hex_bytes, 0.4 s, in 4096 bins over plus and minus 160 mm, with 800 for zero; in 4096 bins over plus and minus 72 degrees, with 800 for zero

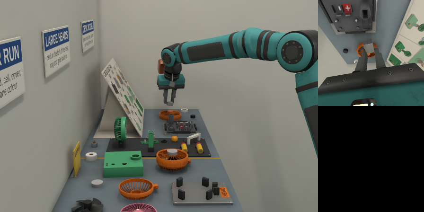R 46 401 1612, -7 93 36, -98 1 -22, 21. Base. Camera 509, 0 26 97, 100 -1 0

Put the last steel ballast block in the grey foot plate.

9947E7A1D84581E8B0E0E800800800
